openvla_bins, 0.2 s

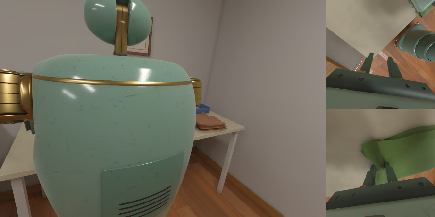R -402 229 920, 7 91 41, 86 -26 44, 27. L -581 92 732, -12 94 32, 86 26 -44, 40. Base. Camera 564, 11 -94 -31

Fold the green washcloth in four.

129 128 129 131 130 123 57 128 128 128 128 128 128 93 128 128 128
